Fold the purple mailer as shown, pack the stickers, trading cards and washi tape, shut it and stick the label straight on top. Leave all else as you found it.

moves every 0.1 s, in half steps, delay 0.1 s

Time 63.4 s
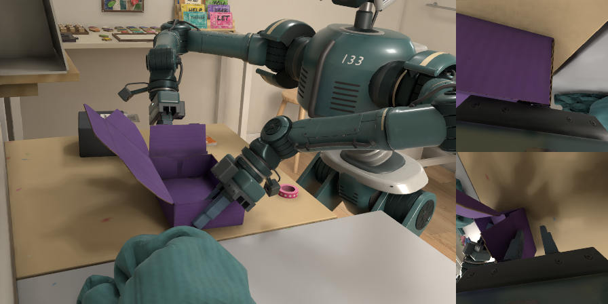C522 R472604494512582444470557576038e465560601 L493613439434570474537500407006e587548414

R508484471500500500503
R510494468
R512498468500502502494
R516502468499506510500
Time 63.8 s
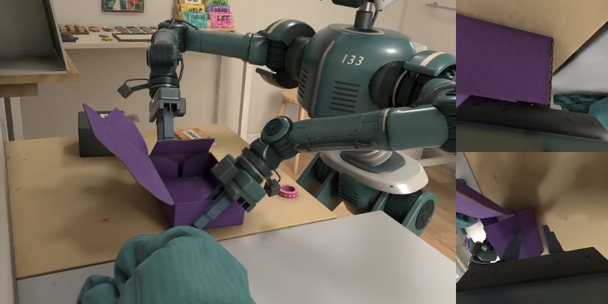C522 R473601489511582444470557577038e464559595 L493613439434570474537501407006e588548414

R516506470501510520494
R510512483508514527500
R503516494514514528503
R501522496520510530500e497470444
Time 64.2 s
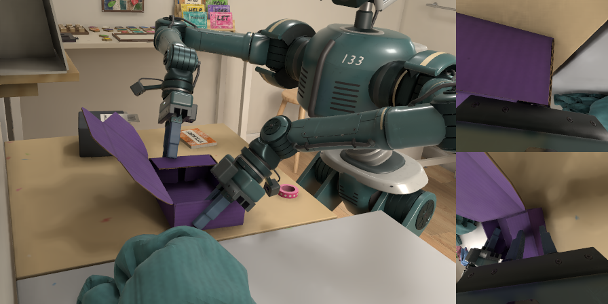C522 R476602484493584446468550581031e463556588 L493613439434571474537500407006e587548414

R501526496524508531500e498470436
R502532498526506531500e501480429
R500538500526506531500
R498536500526504531500
